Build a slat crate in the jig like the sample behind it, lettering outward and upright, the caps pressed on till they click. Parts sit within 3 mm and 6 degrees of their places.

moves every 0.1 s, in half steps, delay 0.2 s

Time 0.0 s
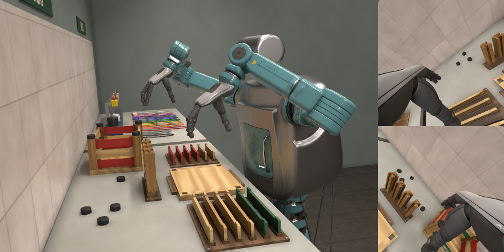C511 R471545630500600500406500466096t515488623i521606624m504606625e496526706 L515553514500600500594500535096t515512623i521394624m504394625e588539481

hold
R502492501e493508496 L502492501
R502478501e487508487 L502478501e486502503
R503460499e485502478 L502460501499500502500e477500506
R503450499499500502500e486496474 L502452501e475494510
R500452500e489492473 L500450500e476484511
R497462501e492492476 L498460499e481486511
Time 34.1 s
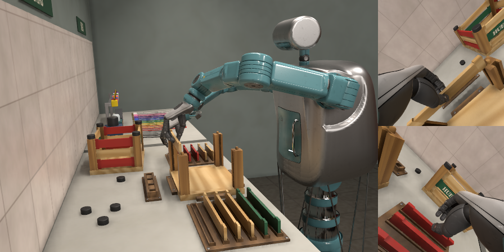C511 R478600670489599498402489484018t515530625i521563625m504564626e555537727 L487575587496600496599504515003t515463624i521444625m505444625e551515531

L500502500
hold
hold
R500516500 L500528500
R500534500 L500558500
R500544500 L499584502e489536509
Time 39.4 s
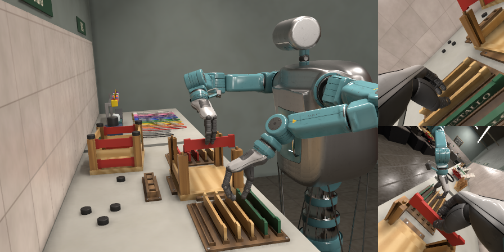C511 R516571557498600495521496402003t515538625i521556625m503556626e529533651 L532600506490599498598510517018t515470625i521437625m504437625e622537473

R500520500
R502516501
R500510500t499511496
hold
hold
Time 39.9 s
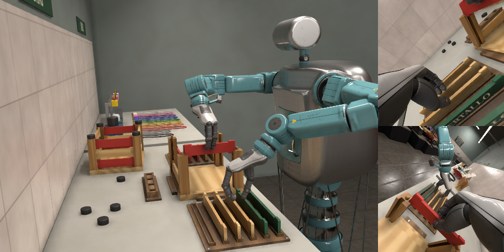C511 R516576557498600495521496402003t515538625i521556625m503556626e528534651 L532600506490599498598510517018t515470625i521437625m504437625e622537473

hold
R500528500
R500558500 L500504500
R500584500 L499518502
R500594500e503548499 L499532502
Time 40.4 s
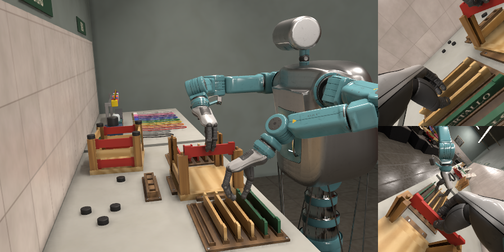C511 R516580557498600495521496402003t515538624i521556625m503556626e528538651 L532600506490599498598511517018t515470625i521437625m504437625e622537473

R502598501e506548499 L500540500
R500590500e508548496 L501540498t500496500i500502500m500503500
R500568500e508536496 L502528501t500493500i500505500m500505500
R500540500t500508497i500495498m501496498 L500518500m500505500
R500516500500500500500t500503499i500498499m500499499 Lt500494500i500505500m500505500
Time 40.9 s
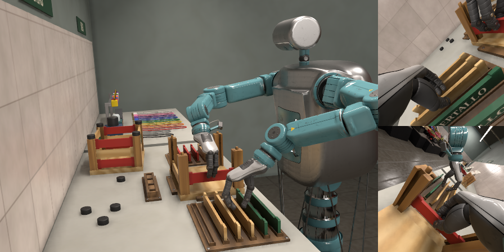C511 R516605557498600495521496402003t515538624i521556625m503556626e530550650 L532609506490599498598510517013t515467625i521439625m505439626e618537473

R500500500t500499500i500501500m500501500 Lt500495500i500505500m500505500
R500476500t500499500i500502500m500502500 Lt500500499i500505500m500501500
R499452504500502500500t500498500i500502500m500502500 Lt500497499i500501499m500501499
R497436529500510500500t500498500i500502500m500503500 L502496501t501492497i499503498m500502498
R496436560500522500500t500495500i500506500m500506500 L502488501t501487496i499504498m500503498
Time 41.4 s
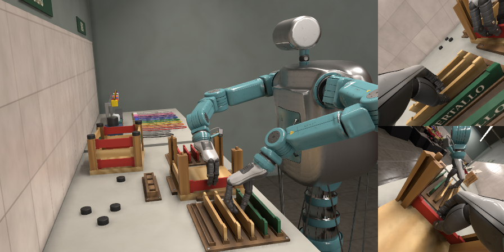C511 R516602557498600495521496402007t515536625i521558625m504558626e529548651 L532610506490599498598510517006t515464625i522444626m504443626e618537473

R494458597498536499500t500495500e484450614 L499466502t501487496i499506498m500504499
R494484621497546498500i500503501 L499444504
R495500631498550496500 L496424524t501490497i500507498
R495504631499552497500i500499500 L492418552m500504498
R491504630498552499500 L487430582501502498500
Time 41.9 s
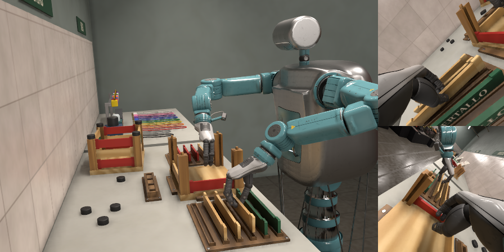C511 R515593579497600494492494400018t514531625i521564626m504564626e528538680 L532601507490599498598511517003t515461624i521443625m504443626e620536473

R485504632498552499500 L484444604
R479504630498552499500e553502609 L483452616
R471504627498552499500e559500599 L482456618499500497500e376460536
R465504626498552499500e563502590 L483458616e376460550
R459502624498552499500 L483458616501500498500e379456564
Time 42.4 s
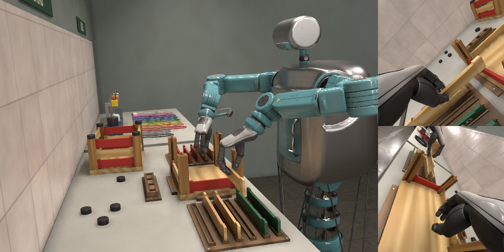C511 R510594617494600494444492418018t515530625i521563625m504564626e540538711 L528583535491600498598509516003t515462625i521443626m504443625e596527478

R453502622500552500500 L485458617501500498500e391448579
R447500621499552502500 L488458619
R443502618499552502500 L494462618
R441502615500552500500 L500462620501500498500
R447508606502546501500e532496521 L512466616e437460607
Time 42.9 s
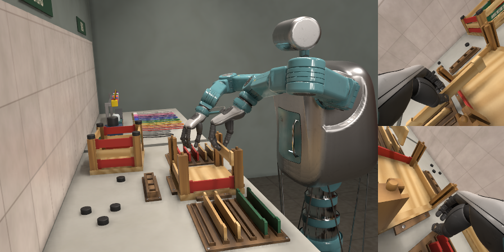C511 R499595646492600495414490449018t515530625i521563625m504564626e557539728 L525574563492600499598508516003t515462625i521443626m504443625e568515499

R454512592501540503500 L525472610
R467514564501528503500 L538484592
R480516537500518500500 L542496571501502498500
R490514515 L532502545
R497514505 L521508526
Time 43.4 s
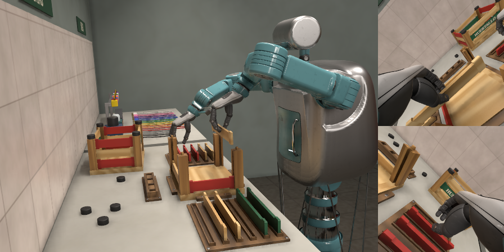C511 R488597670490599498402490482018t515530625i521563625m504564626e562540732 L532567590493600499598507516003t515462625i521443626m504443625e556507524

R500510500 L511512512
L502514504
hold
hold
hold
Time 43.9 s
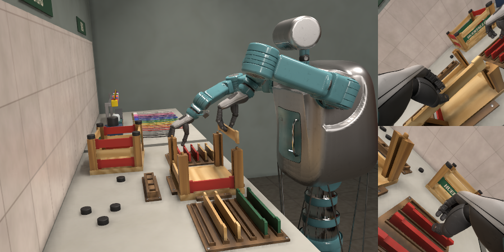C511 R487600671490599498402490484018t515530625i521563625m504564626e562540731 L535569596494600499599506516003t515462625i521443626m504443625e554508529

L498506499
L498512499498502499500
L500518500
L499522502
L500524500e497506505
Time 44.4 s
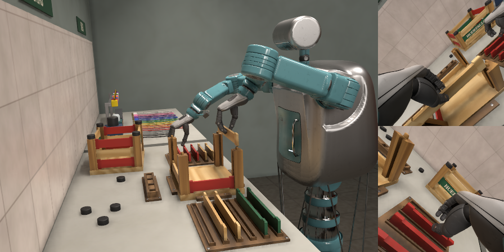C511 R487600671490599498402490484018t515530625i521563625m504564626e562540731 L535572595494600499599506515003t515462625i521443626m504443625e553509529

L500522500
L500514500
L500508500
L500504500
hold
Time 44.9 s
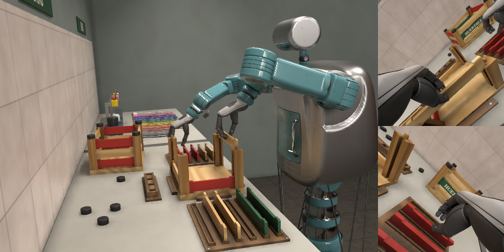C511 R487600671490599498402490484018t515530625i521563625m504564626e562540731 L535576595494600499599506515003t515462625i521443626m504443625e552511530

hold
hold
R500518500 L500528500
R500536500 L500558500
R500542500 L500582500
R500540500t501503500i500498500m500496500 L500592500e482556519
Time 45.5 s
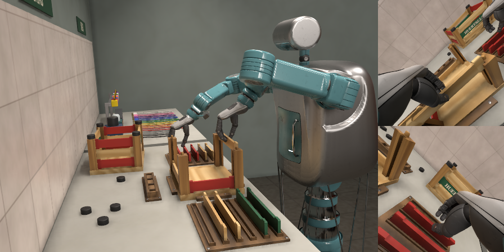C511 R487604671490599498402490484018t515530625i521563625m504564626e562542731 L535584596494600499599506515003t515462625i521443626m504443625e551515531

R500528500t501506500i500496500m500494500 L500596500e485556519
R500518500i500496500m500494500 L500590500e488556518
Rt500505500i500495500m500494499 L501566498e493542514
Rt500505500i500495500m500494499 L503540499t500492498i499505498m500503499
R500498500t500503500i500495500m500499500 L500514500t500497499i500502499m500501499
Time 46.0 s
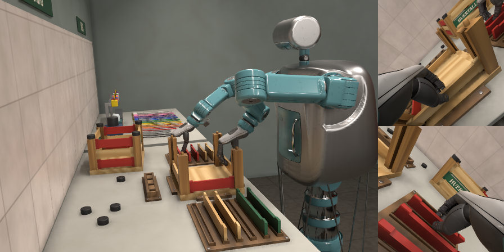C511 R487610671490599498402490484006t515536625i521558625m504557626e561544730 L535606595494600499599506515003t515462625i521443626m504443625e547529535

Rt500500499i500495500 L500500500t500501500i500499500m500499500
R500494500t500505498i500498499m501498499 L500478500t500501500i500498500m500498500
R500486500t501510497i499496498m501496498 L500452500499504502500t500502500i500498500m500498500
R500466500t501514496i499495497m500495498 L501424491499526502500t500502500i500498500m500497500
R501444498i499494497 L503408485500552500500t500506500i500495500m500495500e538424417
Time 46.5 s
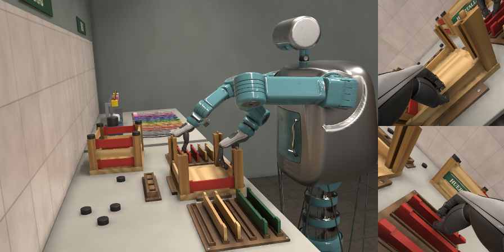C511 R487608671490599498402490484004t515537624i521556626m504556626e561543730 L535600595493600498599507512008t515464625i521441625m504441625e548527534

R505418484500488500500t501511496e507488504 L503406478500570500500e559422388
R513402470500470500500i500493497e507464507 L505412474500580500500i500497500e575436379
R521402454501450498500m501496498 L506418473501584498500e590452382
R525408440501438498500 L505424474501582498500e591458399
R526428436501436498500 L503438473503572499500e581462431
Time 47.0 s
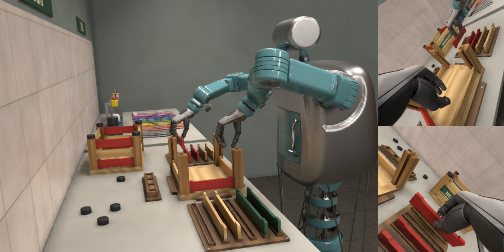C511 R489587665490599497407490465003t516538624i521556625m504556626e563536732 L536579590494600502589506454018t515470625i521437625m504436625e563510508

R521442442501440498500 L502452475503562499500
R520450444501444498500 L500460474502558501500
R520458444501444498500 L502468468502558501500e528542454
R521464442501442498500 L505476460500560500500e512580453
R524470439501440498500 L509486451500564500500e506590461
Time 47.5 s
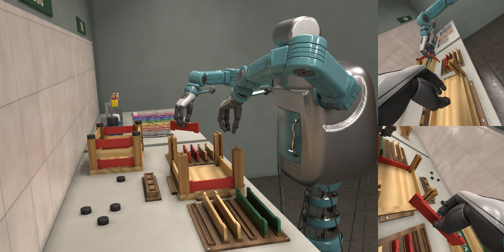C511 R496572649494600494439492421003t516538624i522556625m504556625e557531728 L537566583495600507549508413018t515470625i521437625m504436625e578508493

R527480434501434498500 L510496437501572498500
R529488431501428498500 L512506424501580498500
R528494432501432498500 L515520409501584498500
R524500439501440498500 L518536397500584500500
R517504456502456501500 L519550391500580500500e504534493
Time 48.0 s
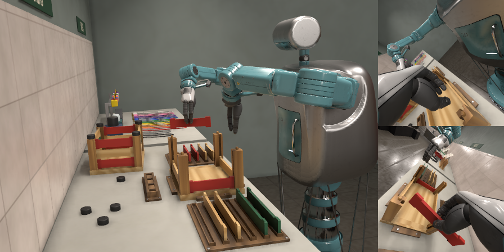C511 R503567630500600493499493400003t516538624i522556625m504556625e544531715 L540567562502600509478509403018t515470625i521437625m504436625e580527486

R509508475500474500500 L521560389498576499500e502526497
R504512491500490500500 L521564389498574499500e497518501
R501514498 L519566391498572499500e497516501
R500510500500500500500 L518568390497570498500e500518500
L518570390496568499500e500520500
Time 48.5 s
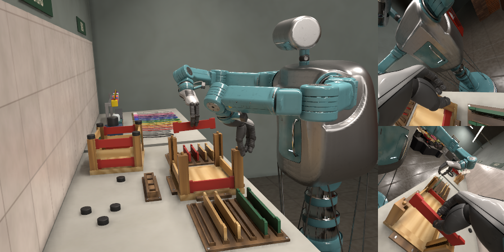C511 R505569626501600494516494401003t516538624i522556625m504556625e539533709 L546582533507599508423511437018t515470625i521437625m504436625e582534484

R500500500 L518566397496564499500e500514500
L516560410496558499500e500502500
L511546433496544499500e496492502
L507532457496528499500e496494502
L503522478
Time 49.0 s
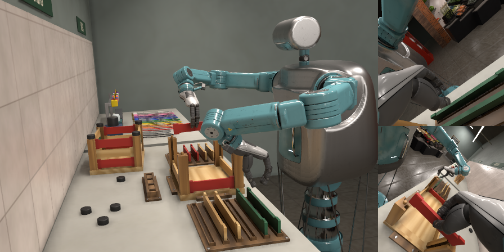C511 R505569625501600494516494401003t516538624i522556625m504556625e539533709 L549597511510599503403511480018t515470625i521437625m504436625e582537484

L501518491497504501500
hold
hold
hold
R501502498502496504500
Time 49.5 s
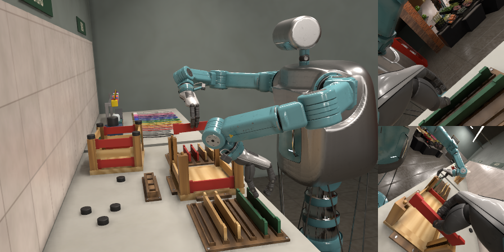C511 R505569626501600494516494401003t516538624i522556625m504556625e539533709 L550600509510599502402511483018t515470625i521437625m504436625e582537484

R501504498506492506500
R501504498506492506500
R501506498504494505500
R501514498
R500522500
R500524500
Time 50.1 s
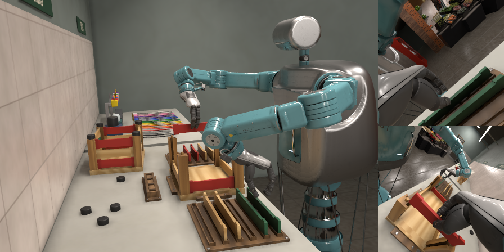C511 R505571625497600498521498402003t516538624i522556625m504556625e538533707 L550600509510599502402511483018t515470625i521437625m504436625e582537484

R500522500
R500516500e502500504
R500510500
hold
hold
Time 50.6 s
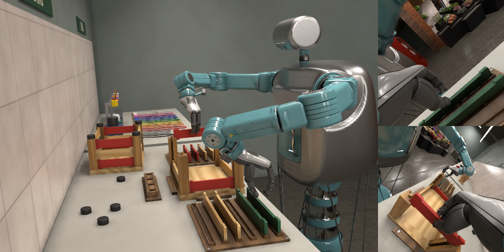C511 R505576625497600497521498402003t516538624i522556625m504556625e538534708 L550600509510599502402511483018t515470625i521437625m504436625e582537484

hold
R500528500t500510497i499493498m500495498 L500518500500502500500
R500558500 L498536499
R500584500 L498542499
R500594500 L500538500t500495500i500503500m500503500
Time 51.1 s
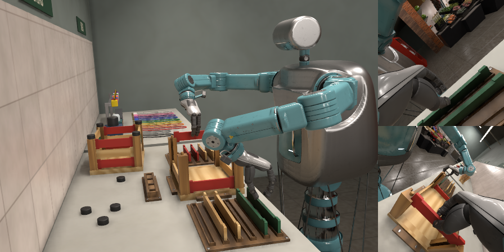C511 R505584625497600498521498402003t516537624i521556625m504555625e538537708 L549604509511599502402511484018t515470625i521437625m504436625e581539485

R500598500e502538497 L500528500t500493500i500505500m500505500
R500590500e502534497 L500518500t500493500i500505500m500505500
R502566501e502526497 L500508500t500493500i500506500m500506500
R502540501t500508497i500495498m500497498 Lt500494500i500506500m500506500
R500516500t500503499i500498499m500499499 Lt500499500i500502500m500503500
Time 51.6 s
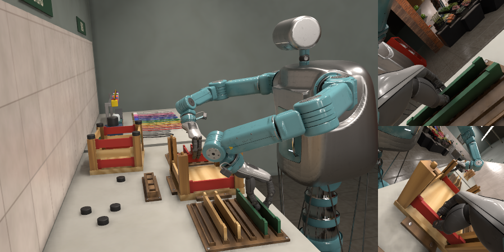C511 R505605625497600497521498402003t515537624i521556625m504555625e539547707 L549610509511599502402511484006t515463625i521442626m504442626e580542485

R500500500t500499500i500501500m500501500 L500500500t501493498i499503499m500501499
R500478500t500499500i500502500m500501500 L500496500t501488496i499505498m500502498
R499456504500498500500t500498500i500502500m500502500 L500488500t501485495i499507497m500503498
R506440520498484499500t500498500i500502500m500503500 L500464500t501487495m500504498
R511434538498468499500t500495500i500505500m500507500 L499440504500496500500
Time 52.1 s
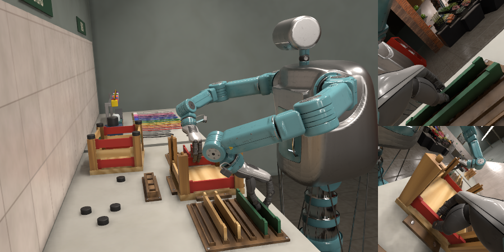C511 R505603626497600497522498402007t515535624i521558625m504557625e539546707 L549609509510599502402511484004t515461625i521443626m504442626e581541485

R518444560497450498500i500505500 L493420524500480500500e509466494
R523454575498436496500i500504500m500504500 L490410548500460500500e505462496
R525464586499426494500e501484506 L485412574500438500500e507468497
R526470591499422494500e501484503 L480424592499424502500e511476495
R528486593499420494500e502492501 L478432598500416500500e512478493
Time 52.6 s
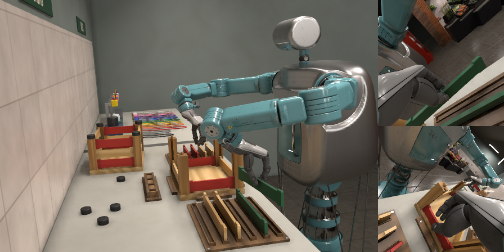C511 R510589642501600495564495423018t515530624i521563625m504564625e540542711 L547589518509600504409510459003t515461625i521443626m504443626e582533484

R529506594502420494500e502500501 L479436601502416501500e517478492
R528526593503420495500e503504502 L475438599502416501500e519476489
R527536590503422495500e504496505 L472442597500414500500e518476490
R525538579503430495500e504484508 L465448592500414500500e514474497
R521536566503442495500e504478508 L459456588502414501500e506470502
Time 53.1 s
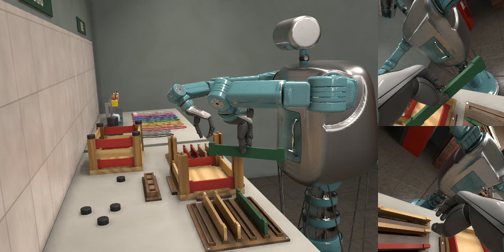C511 R518591666508600497598492483018t515530624i521563625m504564625e542541712 L541572544503600507462508408003t515461625i521443626m504443626e586527482

R515530546502460497500e502486504 L452462581502414501500e499464509
R508524527501476498500e502492504 L443466575501414503500e489454517
R506520513e500496500 L437472571501416503500e478442529
R501516506502496501500e498496499 L430478566502416501500e469428544
R499508502 L423484559502416501500
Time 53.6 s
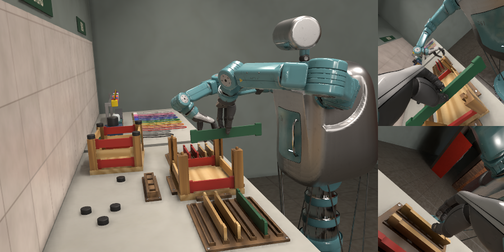C511 R522599677510599501598490516018t515530624i521563625m504564625e542538714 L526561566497600506544507411003t515461625i521443626m504443626e584515486

R500504500500500500500 L414492554499414502500
L408496549499414502500
R500500500 L406502548499416502500
L404508544499416502500
L405514543498418503500e438478630
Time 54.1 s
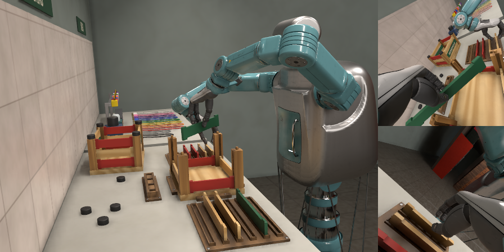C511 R522600677510599502598490516018t515530624i521563625m504564625e542537714 L504560580495600502594505466003t515461625i521443626m504443626e571496509

L421522536498430503500e443502616
L440526530498446503500e449532581
L460530517499466502500e459546545
L477530509501482503500t500489496e472542517
L491524503
